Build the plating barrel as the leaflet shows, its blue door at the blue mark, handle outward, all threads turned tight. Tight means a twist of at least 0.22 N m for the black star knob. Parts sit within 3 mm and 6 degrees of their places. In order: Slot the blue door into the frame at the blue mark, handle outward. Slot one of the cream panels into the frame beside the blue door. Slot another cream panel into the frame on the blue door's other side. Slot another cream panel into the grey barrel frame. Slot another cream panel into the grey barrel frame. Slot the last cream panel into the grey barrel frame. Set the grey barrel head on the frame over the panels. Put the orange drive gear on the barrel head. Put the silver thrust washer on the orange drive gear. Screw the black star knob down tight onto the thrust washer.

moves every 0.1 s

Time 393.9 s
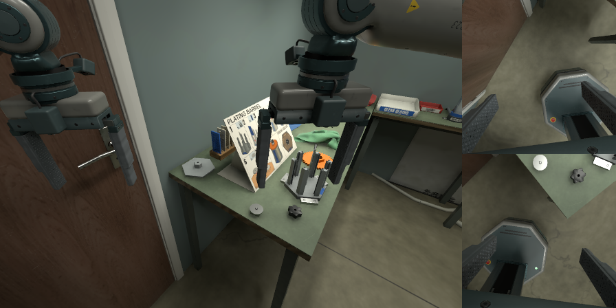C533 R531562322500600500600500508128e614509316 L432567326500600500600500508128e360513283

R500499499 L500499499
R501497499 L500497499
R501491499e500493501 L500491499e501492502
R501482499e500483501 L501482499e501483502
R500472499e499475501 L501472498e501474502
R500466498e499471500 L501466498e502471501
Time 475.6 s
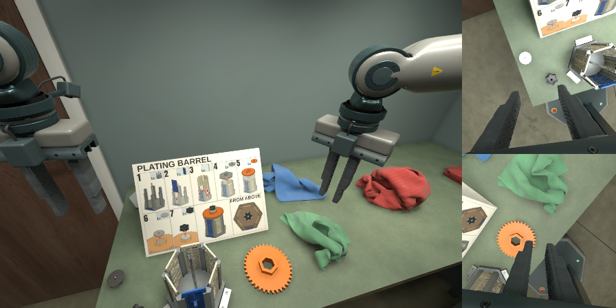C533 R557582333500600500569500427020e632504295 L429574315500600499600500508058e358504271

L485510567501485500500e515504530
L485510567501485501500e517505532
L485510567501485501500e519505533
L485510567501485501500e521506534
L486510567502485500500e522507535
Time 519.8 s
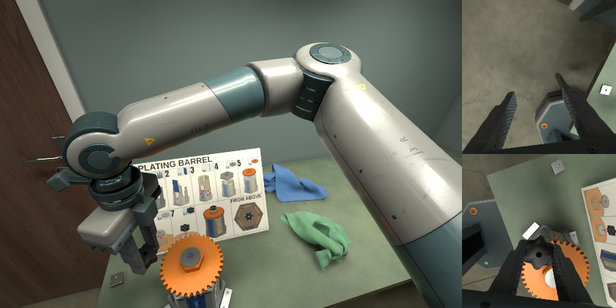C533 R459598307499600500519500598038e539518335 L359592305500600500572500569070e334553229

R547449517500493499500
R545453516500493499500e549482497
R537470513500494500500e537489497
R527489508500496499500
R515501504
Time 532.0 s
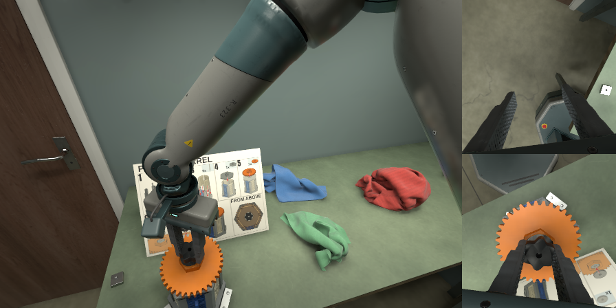C533 R477610314500600500405500531038e537481309 L359593305500600500572500569070e334553229

hold
R502498499500499500516
hold
hold
R501500499500500500500
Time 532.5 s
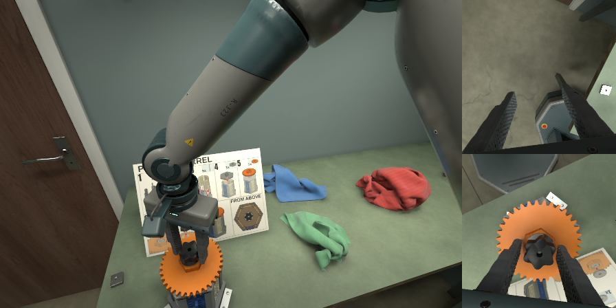C533 R477609314500600500405500531054e537481309 L359593305500600500572500569070e334553229

hold
R501503499
R501505499
R501506499
R501504499
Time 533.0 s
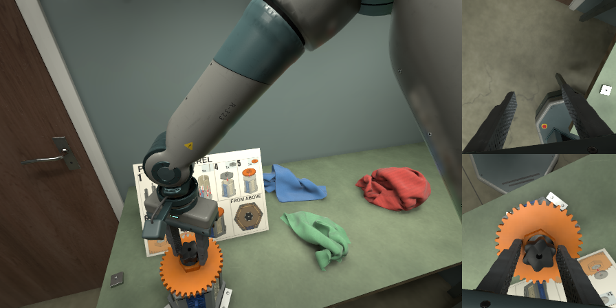C533 R477611314500600500405500531054e536482310 L359593305500600500572500569070e334553229

R501502499
hold
hold
hold
R501499499500500500489
hold
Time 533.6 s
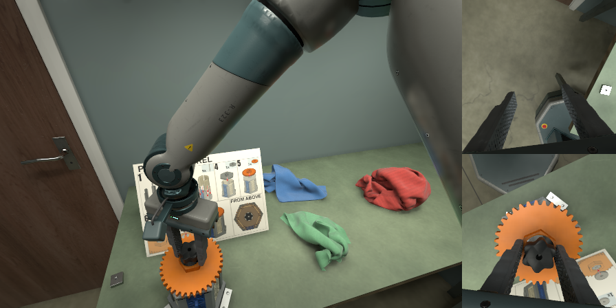C533 R477611314500600500405500531045e536482310 L359593305500600500572500569070e334553229

hold
hold
R501499499500500500497
hold
hold
R501499499500500500509
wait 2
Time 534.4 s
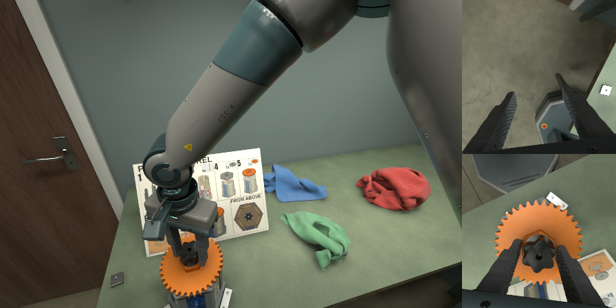C533 R477611314500600499405500531054e536482310 L359593305500600500572500569070e334553229

hold
R501497499
R501494499
R501492499501488501500
R501494499501465501500
R502497499500444500500
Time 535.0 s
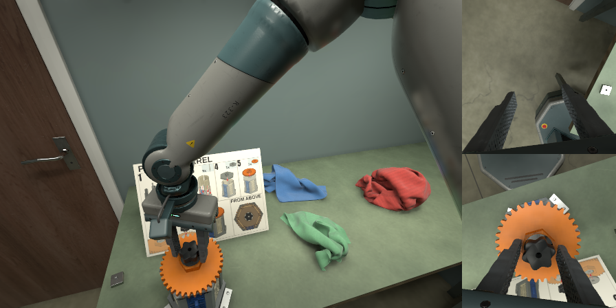C533 R477610314500600500402500519054e538483311 L359593305500600500572500569070e334553229

R502499499500432500500
R502499500500428500500e521531531
R501499500500427500500
R501499499500427500500
R500499499500427500500
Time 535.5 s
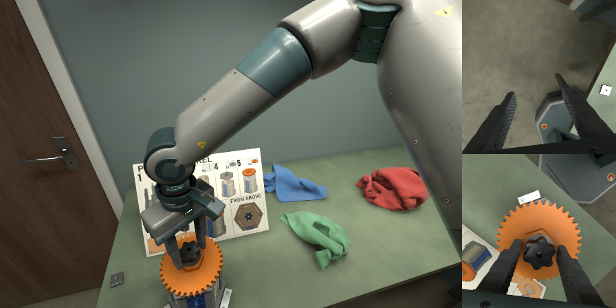C533 R477609314500600500439500421054e547494323 L359593305500600500572500569070e334553229

R501499499500427500500e513532523
R501499499500426500500
R501500499500426500500e510528518
R501500499500426500500
R501500499500427500500
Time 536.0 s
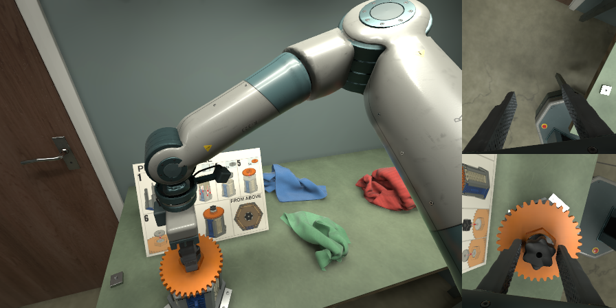C533 R477609314500600500528500404054e552506331 L359592305500600500572500569070e334553229

R501499499500427500500e507527514
R501499499499427500500
R501499499500426500500e505524511
R501500499500426500500
R501500499500426500500e503521509
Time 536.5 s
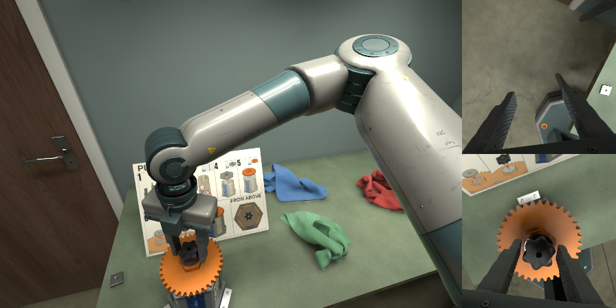C533 R477609314500600500599500486054e555517337 L359592305500600500572500569070e334553229

R501499499500426500500
R501499499500426500500
R501499499500426500500e501522508
R501500499500427500500
R501499499500427500500
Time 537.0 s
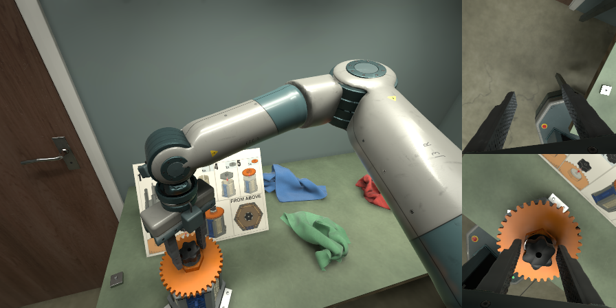C533 R477609314500600500561500579054e556526340 L359593305500600500572500569070e334553229

R501500499500427500500e499519505
R501499499501432500500
R501499499500443500500
R501499499500460500500
R501499499500477500500
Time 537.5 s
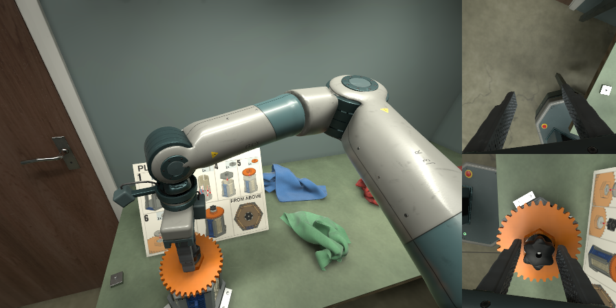C533 R477609314500600500484500599054e557532342 L359592305500600500572500569070e334553229

R502500499500491500460
R501499499501500500460
R501499499500516500460e500494499
R501499499500538500490
R501499499500557500490
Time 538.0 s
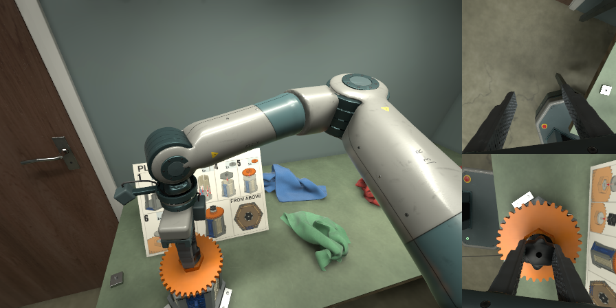C533 R477609314500600500494501600038e557532342 L359592305500600500572500569070e334553229

R501499499501568500490e497483495
R501499499501572500500
R501499499501573500500e497480494
R501499499500573500500
R501499499500573500500e496479493
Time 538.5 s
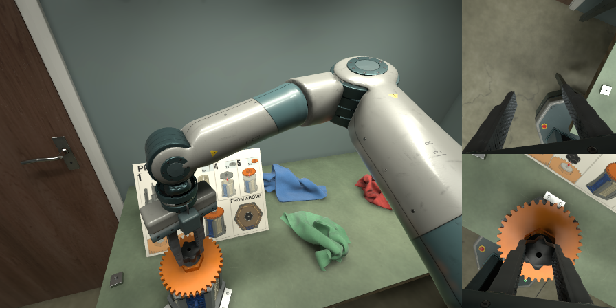C533 R477609314500600500586500551038e556525340 L359592305500600500572500569070e334553229

R501499499500573500500
R501499499500573500500
R501499499500573500500e494477490
R501499499500573499500
R501499499500573499500
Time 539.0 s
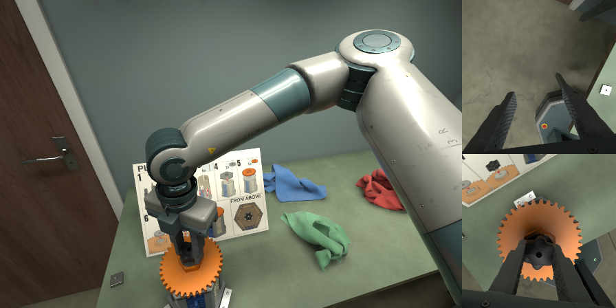C533 R477609314500600500588500452038e555515336 L359593305500600500572500569070e333553229

R501499499500573499500
R501499499500573499500e492476488
R502499499500573500500
R502499499500573500500e490473484
R502499499500573500500
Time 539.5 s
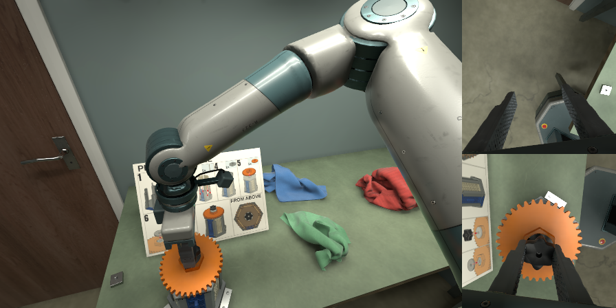C533 R477609314500600500503500400038e552505331 L359592305500600500572500569070e334553229

R501499499499573500500e487473482
R501499499499573500500
R501499499500573500500
R501499499500573500500
R501499499500573500500e482472475
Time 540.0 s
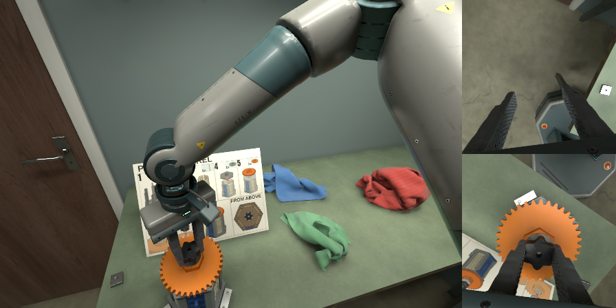C533 R477609314500600500416500446038e546493322 L359592305500600500572500569070e334553229

R501498499500573500500
R501498499500572500500
R501498499500572500500
R501498499500560500500
R501498499500539501500
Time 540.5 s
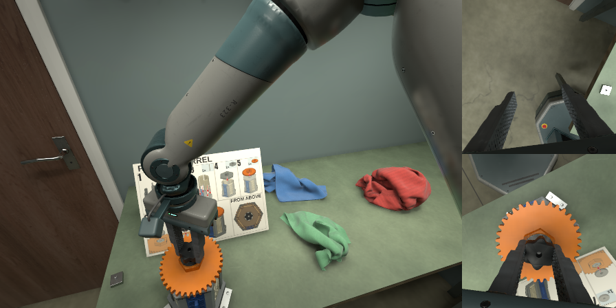C533 R477609314500600500406500533038e538482310 L359592305500600500572500569070e334553229

hold
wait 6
R502497499
hold
hold
R501497499500500500516
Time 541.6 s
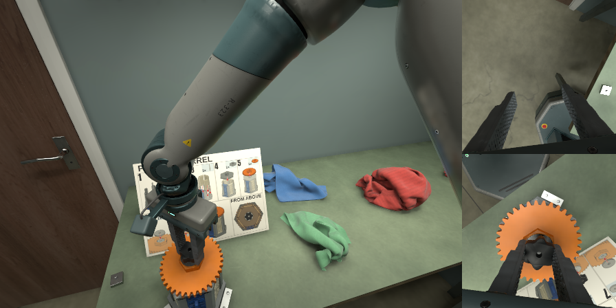C533 R477609314500600500412500547038e537480308 L359592305500600500572500569070e334553229

hold
hold
hold
R501500499500496501500
R501500499500477500500
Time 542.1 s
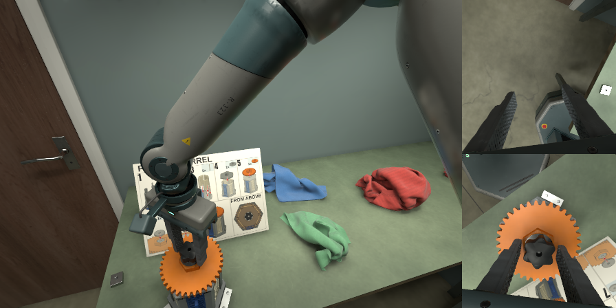C533 R477609314500600500412500547054e537480308 L359592305500600500572500569070e334553229

R502499499500454500500
R502499499500437500500e520525530
R501500500500429501500
R501500499500427501500
R501500499500427500500
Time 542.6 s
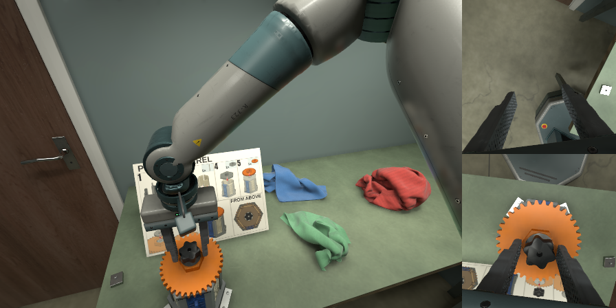C533 R477609314500600500402500479054e545489319 L359592305500600500572500569070e334553229

R501499499500427500500e516532527
R501499499500427500500
R501499499500427500500
R501499499500426500500e511530520
R501499499500426500500
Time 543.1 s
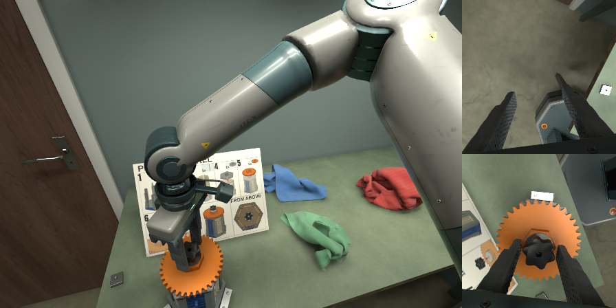C533 R477609314501600500479500402054e551502329 L359592305500600500572500569070e334553229

R501499499500426500500
R501500499500427500500e507528516
R501500499500427500500
R501500499500427500500e506525513
R501499499500426500500
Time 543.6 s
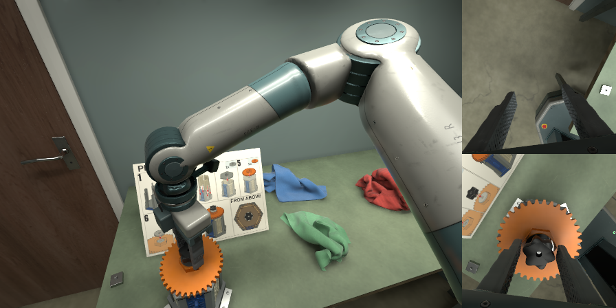C533 R477609314500600500574500433054e554513335 L359592305500600500572500569070e334553229

R501499499500426500500e504524510
R501499499500426500500
R501500499500427500500e502521508
R501499499500427500500
R501499499500427500500
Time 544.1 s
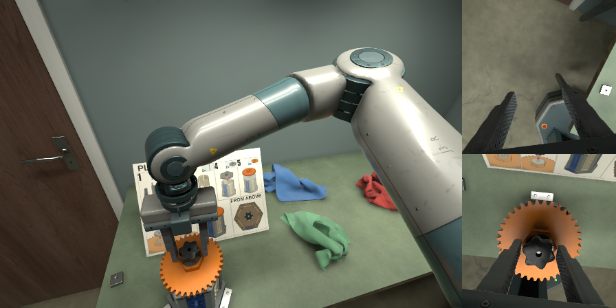C533 R477609314500600500595500530054e556522339 L359592305500600500572500569070e334553229

R501499499500426500500e501521507
R501500499500426500500
R501500499500428500500
R501499499500438500500e499515504
R501499499500451500500
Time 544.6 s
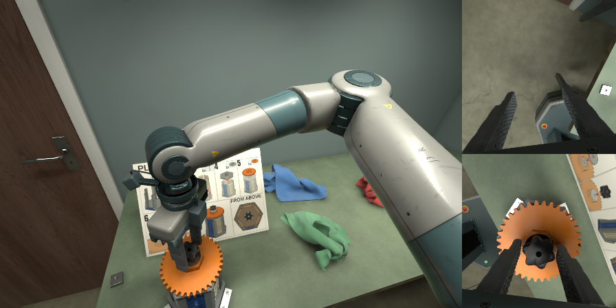C533 R477609314500600500524500597054e557531341 L359592305500600500572500569070e334553229

R501499499501469500500
R501499499501484500460
R501499499501496500460
R501499499500507500460
R501500499500527500490
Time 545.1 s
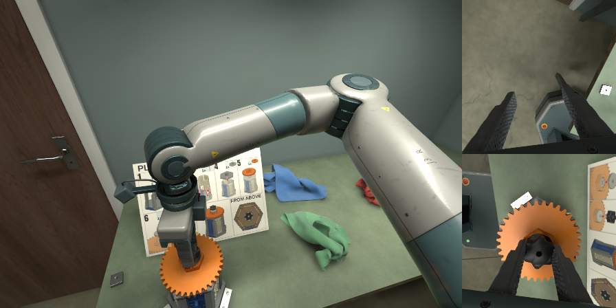C533 R477609314500600500499500600038e557532342 L359592305500600500572500569070e334553229

R501500499500547500490e498489497
R501500499500562500490
R501499499500568500500
R501499499500570500500e498483495
R501499499500570500500
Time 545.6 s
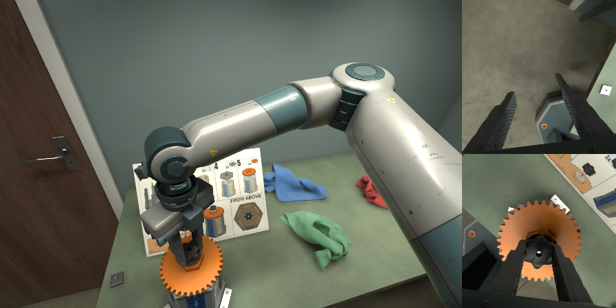C533 R477609314500600500571500571038e556526340 L359592305500600500572500569070e334553229

R502499499500570500500e497480493
R502499499500570500500
R502499499500571500500
R502499499500571500500e496480492
R502499499500571500500
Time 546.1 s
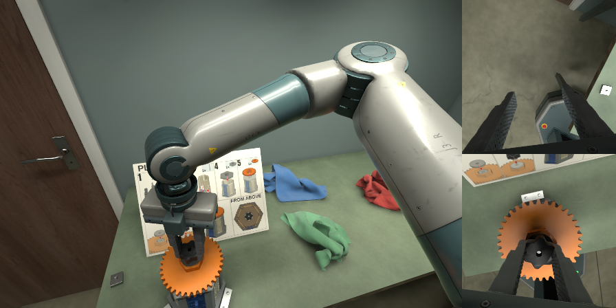C533 R477609314500600500598500479038e556518337 L359592305500600500572500569070e334553229

R502499499500571500500e494477490
R502499499500570500500
R502499499500570500500e492476488
R502499499500570500500
R502499499500571500500
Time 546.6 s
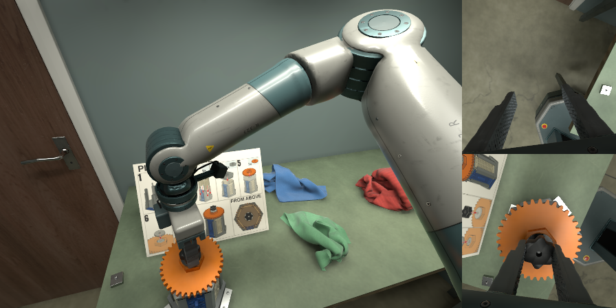C533 R477609314500600500535500406038e553509333 L359593305500600500572500569070e334553229

R502499499500571500500e490475485
R502499499500571500500
R502499499500570500500
R502499499500570500500e485472479
R502499499500570500500
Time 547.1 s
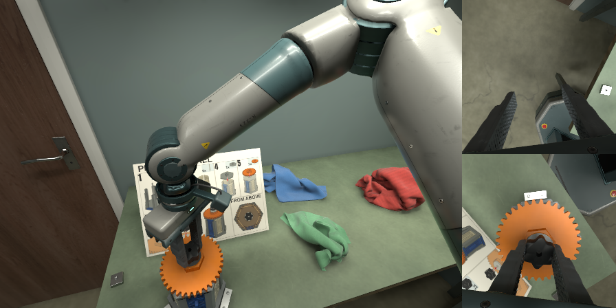C533 R477609314500600500440500420038e549498326 L359593305500600500572500569070e334553229

R502499499500571500500
R502499499500571500500
R502499499500571500500
R502499499500570500500e475472469
R502499499500567500500
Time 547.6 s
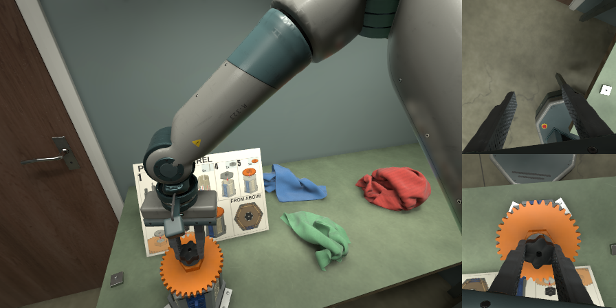C533 R477609314500600500400500507038e542486315 L359592305500600500572500569070e334553229

R501499499500548500500
R501499499500527500500
hold
hold
hold
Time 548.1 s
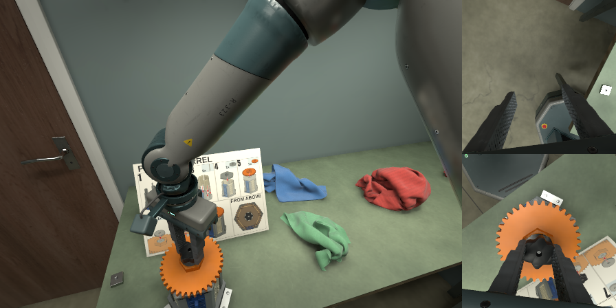C533 R477609314500600500412500548038e537481309 L359593305500600500572500569070e334553229

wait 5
R501500499500500500516
hold
hold
hold
R501499499500487500500
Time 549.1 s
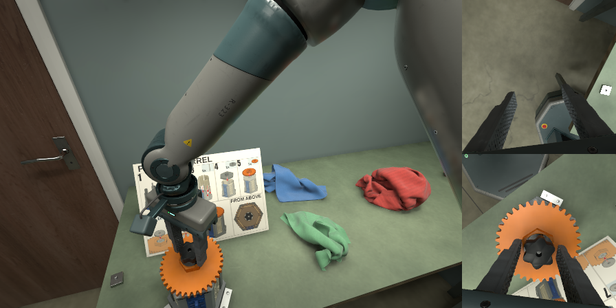C533 R477609314500600500412500548054e537481309 L359593305500600500572500569070e334553229

R501499498500465500500
R502499499500444500500
R502499499500432500500
R502499500500428500500
R501499499500427500500
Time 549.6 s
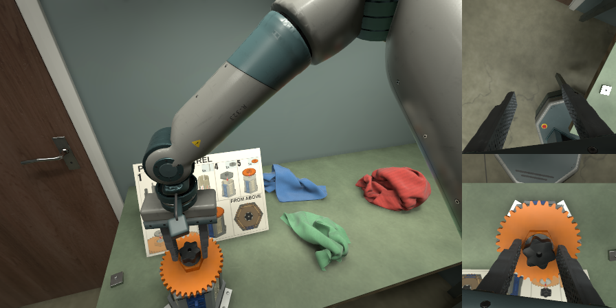C533 R477609314500600500402500479054e544489318 L359593305500600500572500569070e334553229

R501500499500427500500
R501500499500427501500e515532525
R501500499500427501500
R501499499500427500500
R501499499500427500500
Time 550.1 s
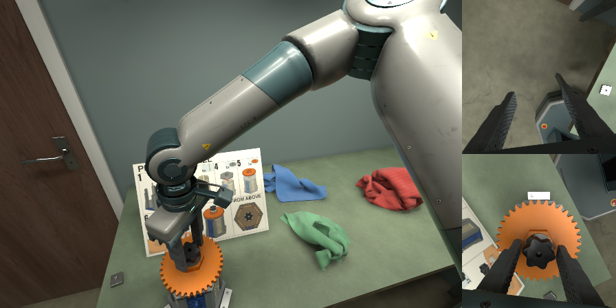C533 R477609314500600500459500409054e551502329 L359593305500600500572500569070e334553229

R501499499500427500500e508529517
R501499499500426500500
R501499499500426500500
R501500499500426500500e505526513
R501500499500427500500
